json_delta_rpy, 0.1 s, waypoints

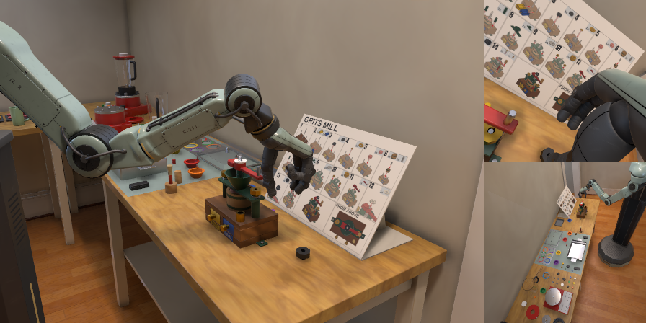R 12 -673 955, 2 2 -100, 31 -95 -1, 46, tips 19 24 149, 31 89 150, 8 89 150, -13 48 80. Base. Camera -850 -451 1327, 94 -13 -33, -14 -99 0

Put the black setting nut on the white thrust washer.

{"arm": {"position": {"x": -23.4, "y": -14.3, "z": -41.2}, "rotation": {"roll": -0.4, "pitch": 0.6, "yaw": -1.5}, "thumb": {"thumb_x": 0.1, "thumb_y": -0.3, "thumb_z": 0.0}, "index": {"index_x": 0.0, "index_y": 0.1, "index_z": 0.0}, "middle": {"middle_x": 0.0, "middle_y": -0.2, "middle_z": -0.6}, "ring": {"ring_x": 0.0, "ring_y": 0.0, "ring_z": 0.1}}, "base": {"forward": -0.8, "left": 0.0, "turn_left": 0.0}}
